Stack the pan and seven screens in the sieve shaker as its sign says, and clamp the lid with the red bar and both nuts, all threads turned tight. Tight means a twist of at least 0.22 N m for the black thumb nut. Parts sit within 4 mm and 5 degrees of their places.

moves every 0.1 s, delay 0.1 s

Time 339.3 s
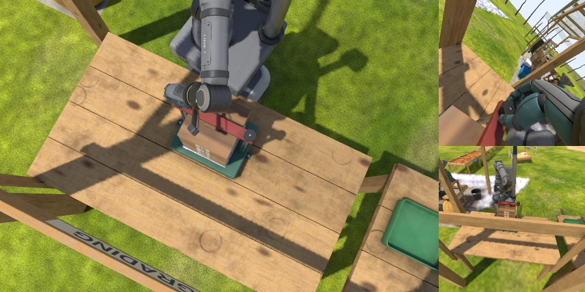C582 R477732314500600499418500557024t512521604i519558605m503559605e500672379

R498499500500524500500i497475490
R498499500500525500500
R498499501500525500500t509537482
R499499501500525500500
R499499501500525500500t514537482
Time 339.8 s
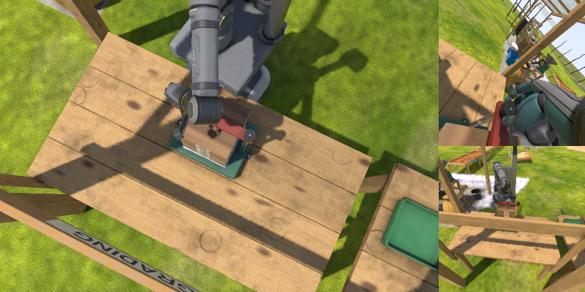C582 R477733314499600499441500581022t506522604i522555605m503558605e495673372

R499499501500525499500
R499499502500524499500t518537482m501485494
R500499502500517499500
Rt521537481i494479490m501484494
R500499501500505500500t522537481m500484494
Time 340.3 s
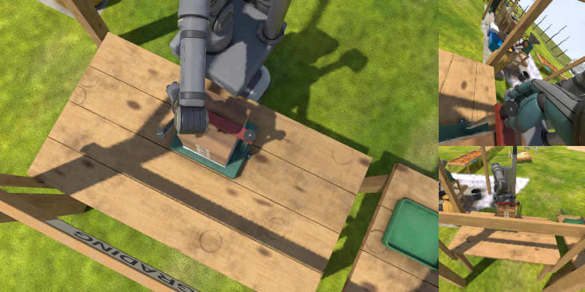C582 R476733314500600499467500594021t502522603i523553604m504559605e491675368

Rt523538480
R500499501500500500500
Rt524538480
hold
hold
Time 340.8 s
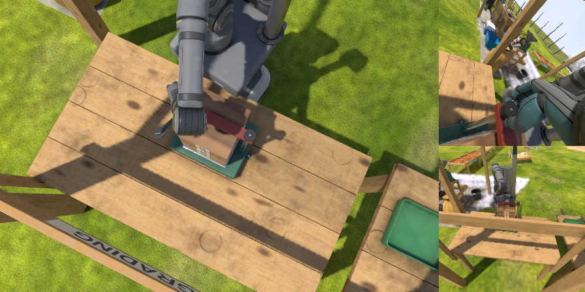C582 R476733314499600500468500595022t502522603i521554605m504559605e491675368

hold
Rt521537483i496478490m500486495
Rt512517496i497490497m500493498
Rt500499500i501500500m501500500
Ri501500500m500501500
